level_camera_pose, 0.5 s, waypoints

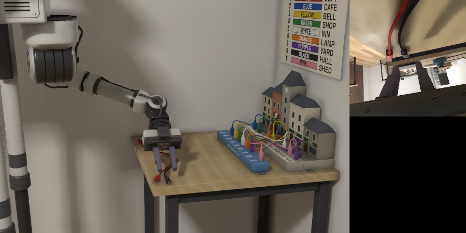R -22 474 1234, 16 59 -79, 98 1 21, 32. Base. Camera 517, 0 25 97, 100 0 0
R495619559516559421598501521032 B500500500

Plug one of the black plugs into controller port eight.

R494626559517560422598500522019
